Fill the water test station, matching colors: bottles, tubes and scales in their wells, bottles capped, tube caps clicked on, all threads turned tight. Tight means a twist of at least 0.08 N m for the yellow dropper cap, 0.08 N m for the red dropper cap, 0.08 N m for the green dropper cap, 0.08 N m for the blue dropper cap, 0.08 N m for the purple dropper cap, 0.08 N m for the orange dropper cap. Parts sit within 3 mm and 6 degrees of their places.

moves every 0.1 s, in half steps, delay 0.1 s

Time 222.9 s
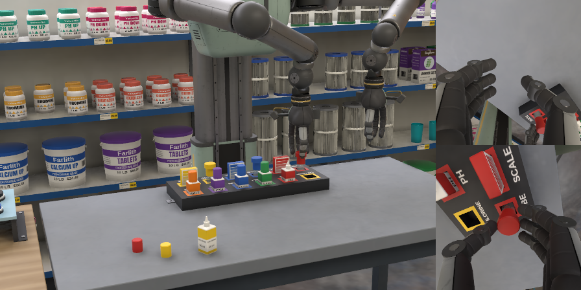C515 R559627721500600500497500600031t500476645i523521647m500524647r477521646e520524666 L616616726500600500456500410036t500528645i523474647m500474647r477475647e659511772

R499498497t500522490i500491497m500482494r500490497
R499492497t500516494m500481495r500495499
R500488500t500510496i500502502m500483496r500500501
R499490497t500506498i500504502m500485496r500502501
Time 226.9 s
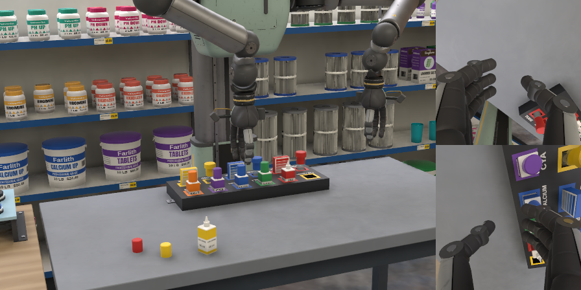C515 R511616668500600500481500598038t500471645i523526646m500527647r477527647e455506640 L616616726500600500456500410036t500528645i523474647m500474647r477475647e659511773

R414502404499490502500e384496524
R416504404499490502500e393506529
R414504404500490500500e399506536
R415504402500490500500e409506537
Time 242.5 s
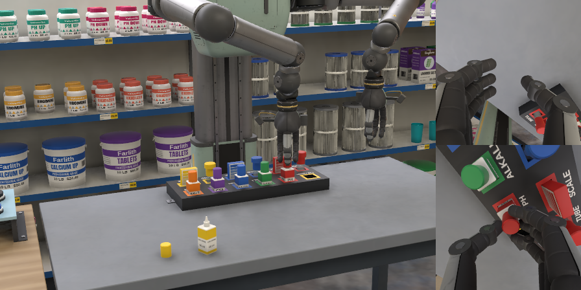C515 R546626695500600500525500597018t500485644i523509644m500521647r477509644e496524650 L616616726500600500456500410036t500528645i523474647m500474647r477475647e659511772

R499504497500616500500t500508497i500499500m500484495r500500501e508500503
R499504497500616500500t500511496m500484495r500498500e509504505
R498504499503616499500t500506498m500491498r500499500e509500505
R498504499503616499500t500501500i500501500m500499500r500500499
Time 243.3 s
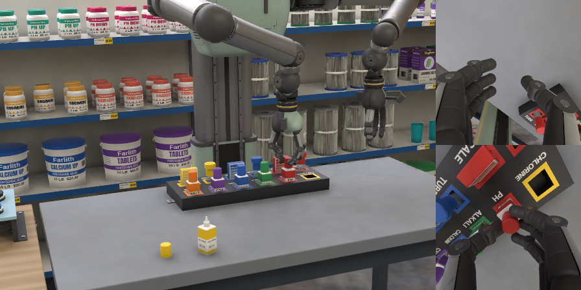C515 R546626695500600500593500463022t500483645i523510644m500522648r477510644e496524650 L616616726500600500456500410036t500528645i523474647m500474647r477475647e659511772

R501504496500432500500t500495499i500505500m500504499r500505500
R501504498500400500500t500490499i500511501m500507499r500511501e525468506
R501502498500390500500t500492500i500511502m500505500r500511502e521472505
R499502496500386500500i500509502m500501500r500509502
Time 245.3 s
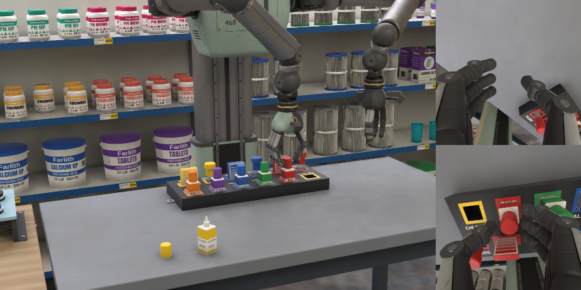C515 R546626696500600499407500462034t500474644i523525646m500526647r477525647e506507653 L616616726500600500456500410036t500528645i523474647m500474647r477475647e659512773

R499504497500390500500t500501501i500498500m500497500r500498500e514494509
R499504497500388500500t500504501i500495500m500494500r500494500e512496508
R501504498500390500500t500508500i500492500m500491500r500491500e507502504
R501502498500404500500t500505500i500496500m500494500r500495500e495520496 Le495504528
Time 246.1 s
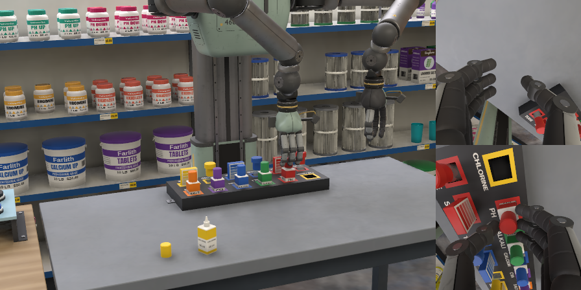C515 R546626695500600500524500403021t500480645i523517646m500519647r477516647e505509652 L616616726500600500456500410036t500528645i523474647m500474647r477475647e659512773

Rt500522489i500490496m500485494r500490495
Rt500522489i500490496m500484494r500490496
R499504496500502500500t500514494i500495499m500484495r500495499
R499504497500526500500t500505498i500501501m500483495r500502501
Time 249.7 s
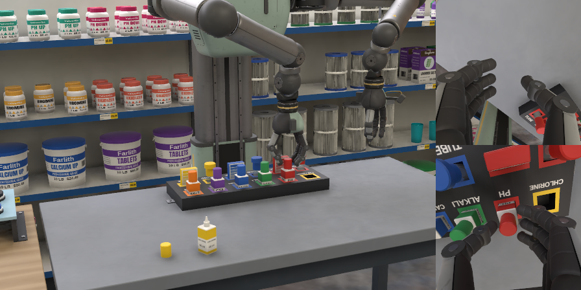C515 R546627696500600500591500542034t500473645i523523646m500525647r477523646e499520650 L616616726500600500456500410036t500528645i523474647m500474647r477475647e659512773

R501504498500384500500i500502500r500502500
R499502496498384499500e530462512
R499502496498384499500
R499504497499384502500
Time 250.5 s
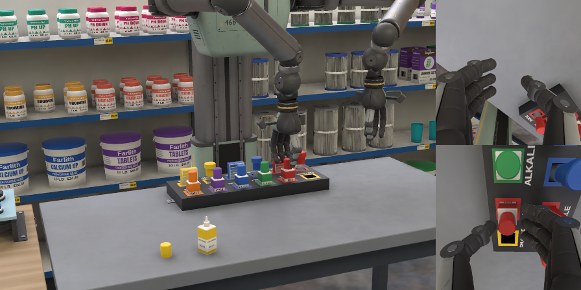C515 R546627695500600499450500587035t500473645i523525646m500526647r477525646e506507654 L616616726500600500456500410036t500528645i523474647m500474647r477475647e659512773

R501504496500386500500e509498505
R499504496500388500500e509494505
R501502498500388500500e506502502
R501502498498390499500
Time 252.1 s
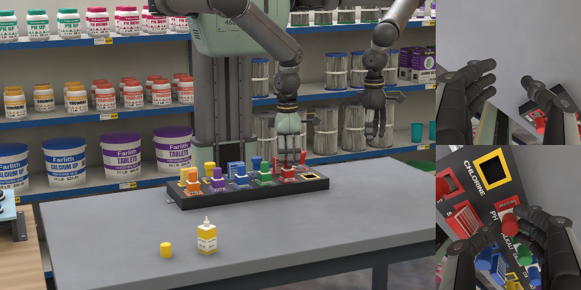C515 R546627696500600500485500401018t500485643i523512644m500521647r477512644e504512652 L616616726500600500456500410036t500528645i523474647m500474647r477475647e659512773

R501502496503616499500t500516493m500477493
R499502496503614499500m500475492
R499504496502618501500i500498500m500474491
R499504497500618500500t500516493i500498500r500499500e499520502
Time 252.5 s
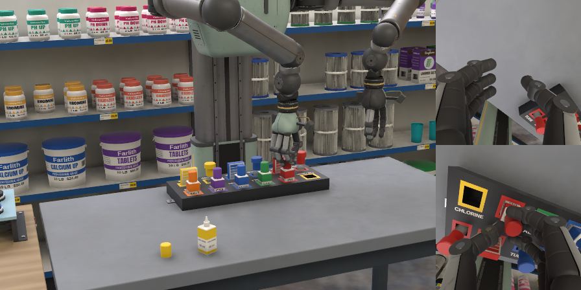C515 R546627695500600500414500449017t500488642i523506642m500523647r477504642e499520650 L616616726500600500456500410036t500528645i523474647m500474647r477475647e659512773

R499504497500616500500t500517492r500499500
R499504496500616500500
R500504494501616498500
R499504496501616498500i500499500m500473490r500499500e504500501
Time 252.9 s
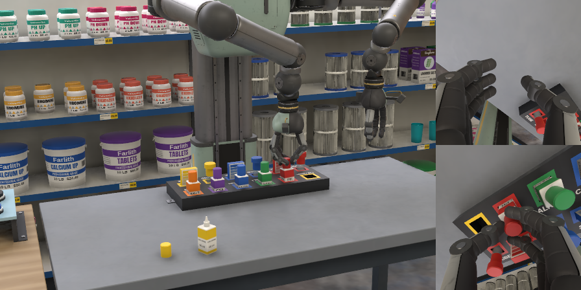C515 R546627695500600499403500524017t500488643i523504642m500523648r477504642e497524650 L616616726500600500456500410036t500528645i523474647m500474647r477475647e659512773

R499504496503618499500
R499504497503618499500e503506503
R499504497500618500500e509498503
R498504499500616500500e515492505
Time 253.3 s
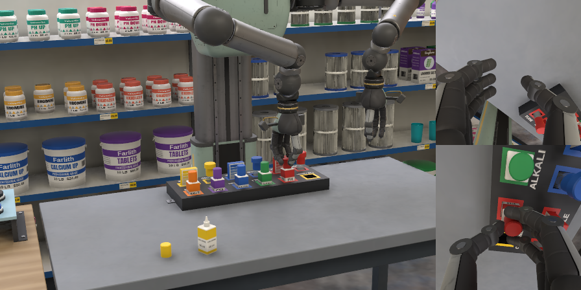C515 R546627695500600500458500591017t500488643i523503642m500523648r477503642e495526650 L616616726500600500456500410036t500528645i523474647m500474647r477475647e659512773

R498504499500618500500e511494504
R498504499500618500500e509496503
R499504497502616501500e505506504
R501504498501620498500e508498503
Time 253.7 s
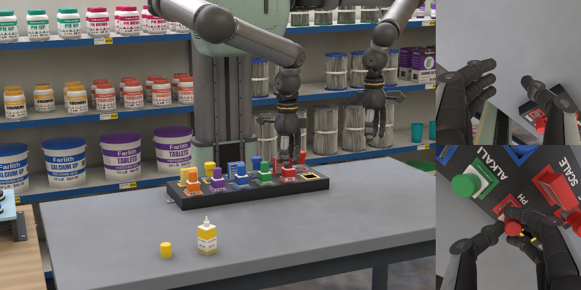C515 R546627695499600500543501591018t500487643i523503642m500523648r477503642e496525650 L616616726500600500456500410036t500528645i523474647m500474647r477475647e659512773

R502504494501618498500t500518492i500499500m500472489r500497499
R501504498500618500500t500517492m500473490r500499500e509498503
R501504498500618500500e511496504
R502504501502610501500t500518492i500499500m500472489e511502506
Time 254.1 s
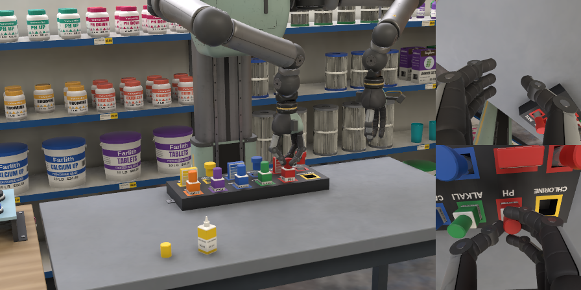C515 R545627695500600500597500523016t500488643i523502641m500522648r477502642e496526650 L616616726500600500456500410036t500528645i523474647m500474647r477475647e659512773

R502504501503598499500t500517492i500502501e511500506
R503504499501572498500
R503504497500538500500t500515493i500506503r500501500
Rt500513494i500509504m500473489r500502501
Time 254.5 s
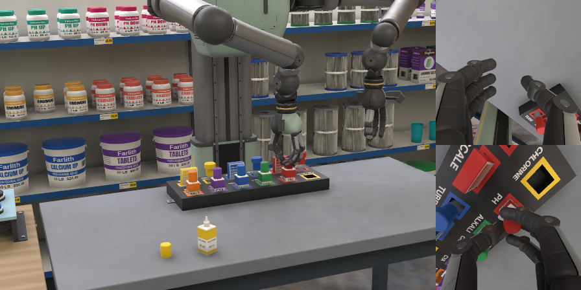C515 R545627696500600500588500453016t500488643i523498640m500522648r477502642e495526650 L616616726500600500456500410036t500528645i523474647m500474647r477475647e659512773

Rt500512495m500474490
Rt500511496r500502501
Rt500507498i500505503m500484495
R503506499t500501499i500501500m500497499r500499499
R503506499501500498500t500500499m500501500r500499499
R503506499501494498500t500500499r500500499
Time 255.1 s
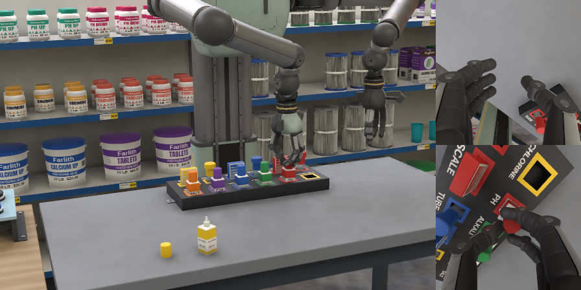C515 R545627696500600500587500451017t500487644i523499640m500522648r477504643e496526650 L616616726500600500456500410036t500528645i523474647m500474647r477475647e659512773

R503506499500488500500t500500499i500502500m500501499r500501500
R503506497500486500500i500503501m500501500r500502501
R501504496502486501500t500497500i500506502m500504500r500505501
R501504498502486501500t500491501i500519505m500506500r500514503e513490504
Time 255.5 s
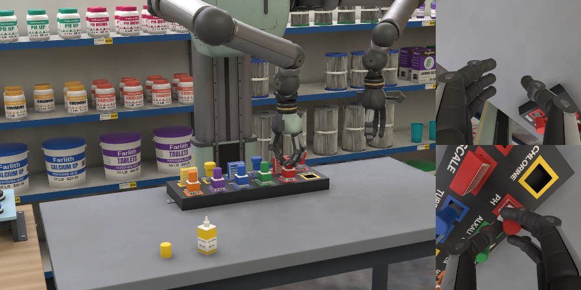C515 R546628696500600500590500457021t500485644i523500639m500524648r477504642e496526650 L616616726500600500456500410036t500528645i523474647m500474647r477475647e659512773

R501500496500488500500t500486501i500525506m500506499r500518503
R499488496t500487501i500520505m500503499r500516503
R496474494t500497501i500507503m500497499r500507502
R487458481500498500500t500499500i500504501m500499499r500505501
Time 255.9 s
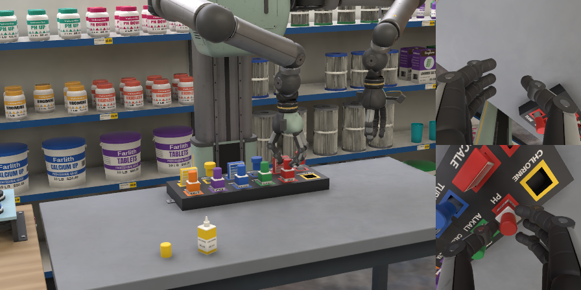C515 R546626696500600500593500464037t500474645i523521645m500529647r477519645e496524650 L616616726500600500456500410036t500528645i523474647m500474647r477475647e659512773

R476454458500492500500t500497500i500505501m500503500r500507501
R461468428500482500500t500495500i500507500m500505500r500508501
R446484404500474500500i500506500m500503500
R441496392500468500500r500503500e417462476
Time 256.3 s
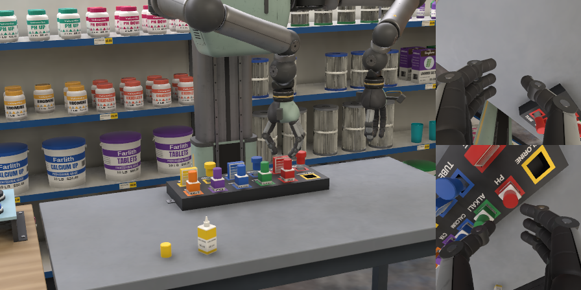C515 R541617687500600500596500471041t500471645i523526647m500530647r477527647e487517645 L616616726500600500456500410036t500528645i523474647m500474647r477475647e659512773

R440502389499464502500m500499500e420462481
R440504389499464502500e418468487 Le498498525
R441502394500464500500e420474494
R441502392500462500500e423472497
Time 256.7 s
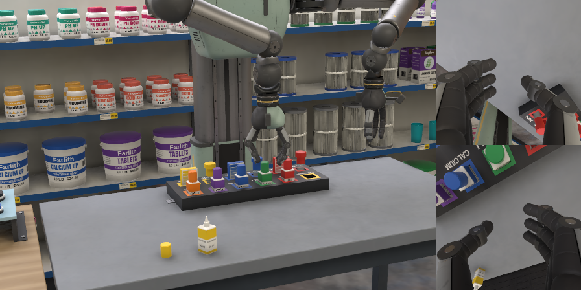C515 R528616664500600500600500496044t500469645i523530647m500531647r477530647e468510641 L616616726500600500456500410036t500528645i523474647m500474647r477475647e659512773

R440506391500462500500e434472501
R438502389500464500500e440472503 Le497502522
R440504389499464502500
R440506391499462502500
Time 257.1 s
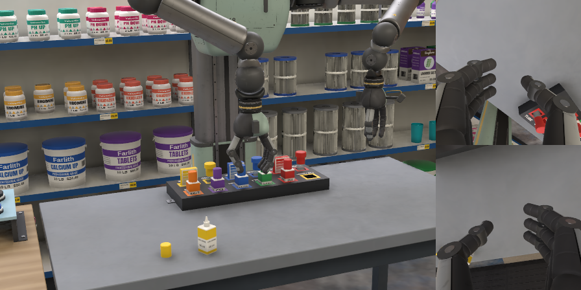C515 R513616637500600500596500527044t500469645i523530647m500530647r477530647e452505641 L616616726500600500456500410036t500528645i523474647m500474647r477475647e659511773

R440502389500462500500
R440504391500464500500
R440504389498464499500
R441504392498464499500e480498504
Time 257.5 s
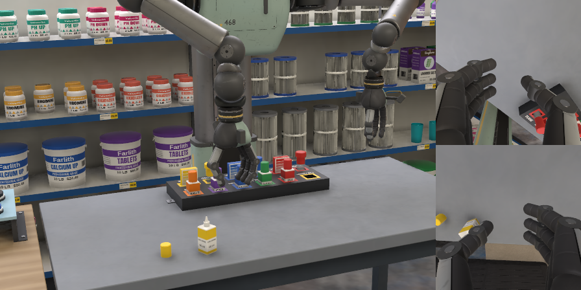C515 R500616614500600501585500552044t500469645i523530647m500530647r477530647e448503641 L616616726500600500456500410036t500528645i523474647m500474647r477475647e659511773

R445508401499470502500e478516501
R454512417499480502500e487516500
R463516433499488502500e494514500
R479518455
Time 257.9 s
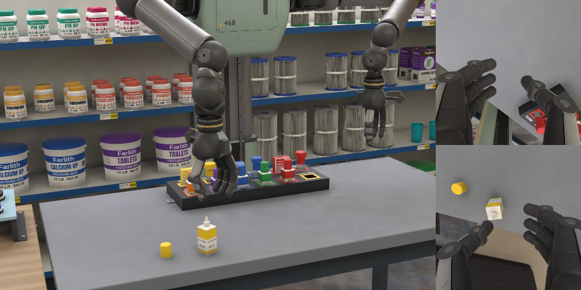C515 R490617596500600501574500567044t500469645i523530647m500530647r477530647e449508641 L616616726500600500456500410036t500528645i523474647m500474647r477475647e659512773

R489522477
R496514488
hold
hold
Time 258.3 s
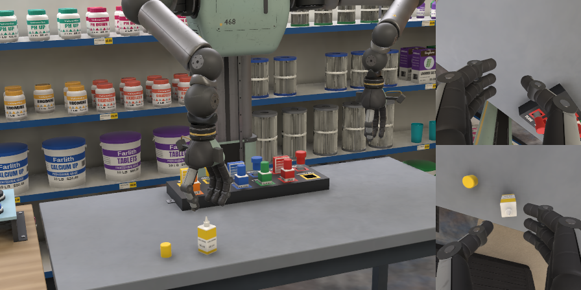C515 R487619591500600500572500569044t500469645i523530647m500530647r477530647e452511641 L616616726500600500456500410036t500528645i523474647m500474647r477475647e659511773

R499506496500500500500
R499510496
R499518496
R500530494
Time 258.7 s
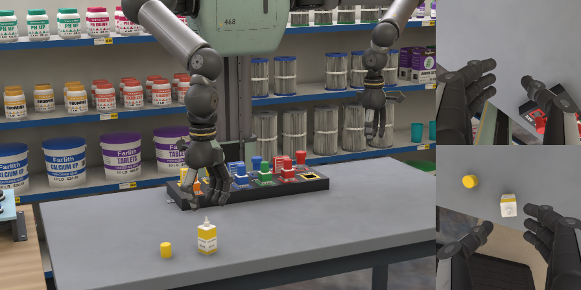C515 R486620591500600500572500569044t500469645i523530647m500530647r477530647e452511641 L616616726500600500456500410036t500528645i523474647m500474647r477475647e659511773

R498548493
R497560495
R497564495
R500558494t500503500i500497500m500497500r500497500
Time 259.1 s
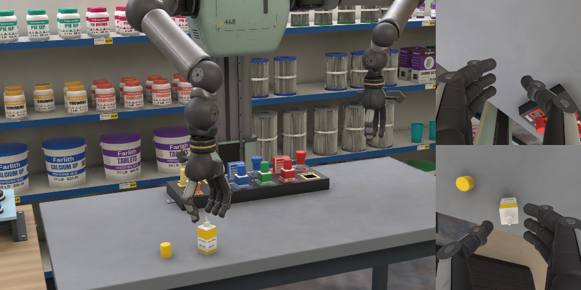C515 R486628591500600500572500569044t500469645i523530647m500530647r477530647e454517641 L616616726500600500456500410036t500528645i523474647m500474647r477475647e659511773

R500546494t500506500i500494500m500493500r500494500
R500528494t500510500i500491500m500490500r500490500
R497516495t500505500i500495500m500495500r500495500
Rt500505500i500495500m500495500r500495500
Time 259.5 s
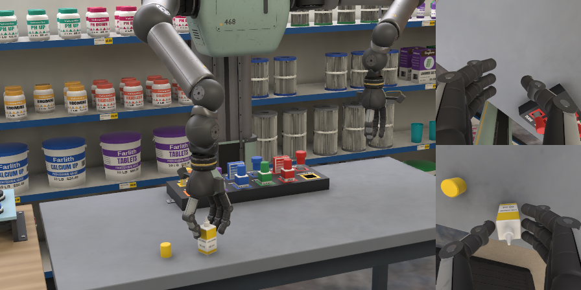C515 R486637591500600500572500569031t500474645i523524647m500523647r477523647e458524642 L616616726500600500456500410036t500528645i523474647m500474647r477475647e659511773

Rt500504499i500498499m500497499r500498499
Rt500520492i500490497m500488496r500490497
R500506494t500533483i500484494m500481493r500483493
Rt500532483i500485495m500480493r500483494
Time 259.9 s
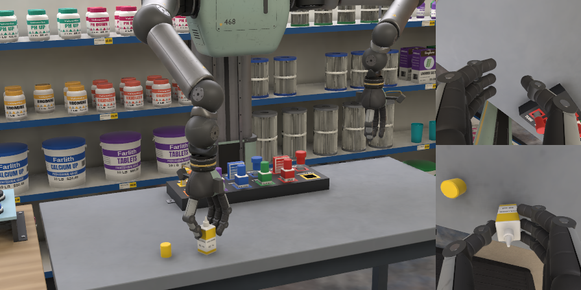C515 R486637591500600500572500569026t500479644i523517645m500523647r477519646e458524642 L616616726500600500456500410036t500528645i523474647m500474647r477475647e659511773

Rt500525488m500475492r500489497
R500502494t500514494i500500501m500478494r500499501
R500490494t500507499i500506503m500480495r500504503
R500472494t500502501i500510504m500483496r500507503
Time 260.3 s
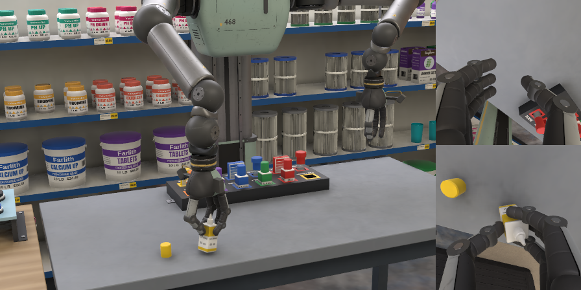C515 R486637591500600500572500569024t500487641i523507642m500529648r477510643e458524642 L616616726500600500456500410036t500528645i523474647m500474647r477475647e659511773

R497450495t500500501i500509503m500484496r500508503
R501426498500498500500t500498501m500486497r500510503
R504404501t500498501m500488497
R514400515502498501500t500498500
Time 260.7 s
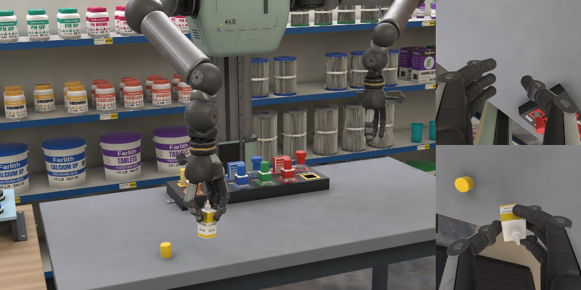C515 R486625591500600499572501569027t500483644i523515645m500527648r477515646e452515641 L616616726500600500456500410036t500528645i523474647m500474647r477475647e659511773

R535420546502492501500i500502501r500503501e451424509
R557450576502484501500t500502499m500488497r500500499
R566480592502476501500t500505498i500501500m500488496r500498499
R572496594500468500500t500508497i500498499m500488496r500497499
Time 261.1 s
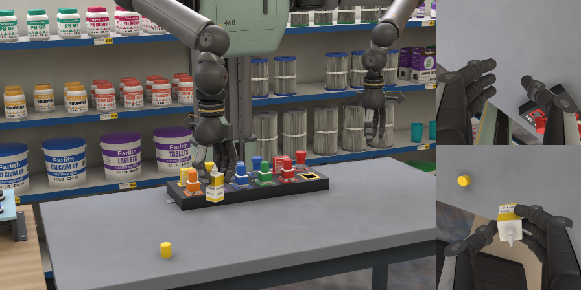C515 R496607604500600499566501575028t500478645i523517646m500523647r477518646e446501642 L616616726500600500456500410036t500528645i523474647m500474647r477475647e659512773

R571504598502466501500t500508498r500499500
R571506598502466501500t500509497r500499500
R569506597503466499500t500510497m500488497e526486498
R571504598503466499500
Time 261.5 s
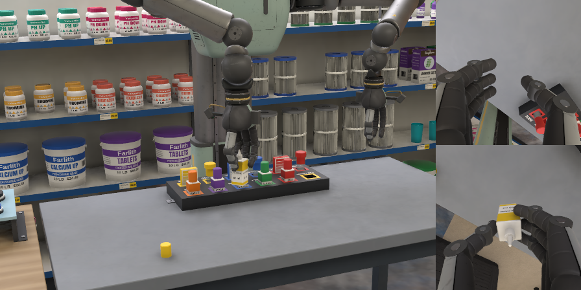C515 R509606624499600499547501588027t500478645i523516645m500523647r477518646e450500641 L616616726500600500456500410036t500528645i523474647m500474647r477475647e659512773

R571504598502468501500
R570506599502466501500t500508498
R572504598501466498500
R571504598501468498500t500507498m500488496e578492507
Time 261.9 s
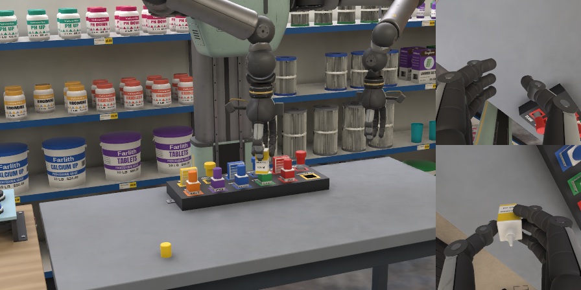C515 R525606646499600500523500597027t500479645i523516645m500523647r477518646e462500641 L616616726500600500456500410036t500528645i523474647m500474647r477475647e659511773

R569504597500466500500t500507498i500501500
R570504599502466501500t500506498
R568504599502468501500m500489496r500500501
R570504599502466501500m500489497
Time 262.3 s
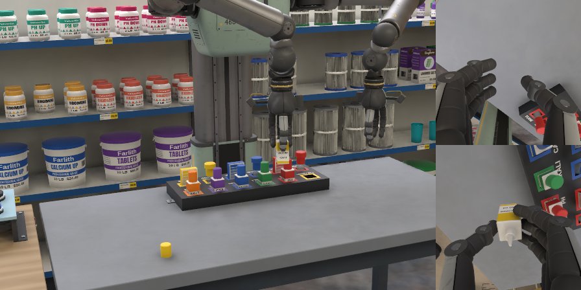C515 R541606668500600500497500600027t500479645i523516645m500523647r477518646e481500643 L616616726500600500456500410036t500528645i523474647m500474647r477475647e659511773

R569504597501466498500t500507498r500499500
R567512594501472498500
R562536586500480500500r500500499e601518557
R549556569500488500500e585532554
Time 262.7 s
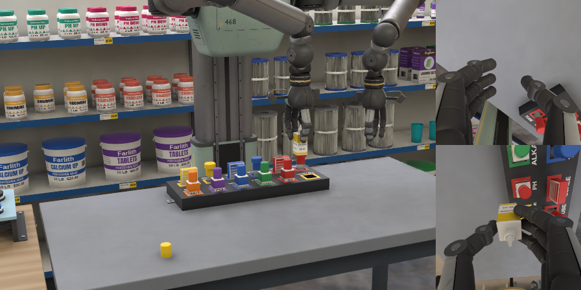C515 R558608693500600500471500596027t500478645i523516645m500523647r477518647e508504655 L616616726500600500456500410036t500528645i523474647m500474647r477475647e659511772

R527568539e553550537
R509566510t500509497i500499500m500488496r500499500e520562517
R501552498t500511497i500498500m500487496r500497500e506554508
R497532495t500512496i500497500m500486496e508528509
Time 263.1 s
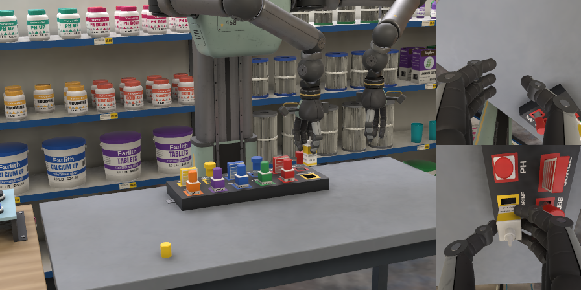C515 R563621701499600499468500595027t500478645i523516645m500523647r477518646e514514659 L617616727500600500456500410036t500528645i523474647m500474647r477475647e659511772

Rt500509497i500499500m500487496r500498500e506510506
R501506498t500508498m500490497r500499500
Rt500506498i500502500r500501500
Rt500505499m500491498
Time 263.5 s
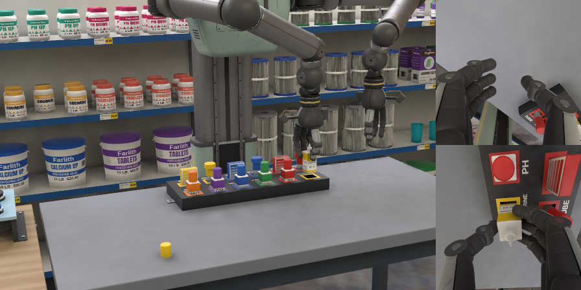C515 R563624701500600500468500595027t500479645i523515645m500523647r477517647e513518659 L616616726500600500456500410036t500528645i523474647m500474647r477475647e659511772

Rt500504499i500503501m500492498r500502500
R499508496t500503499m500491498
R501512496502500501500
R503514499502502501500
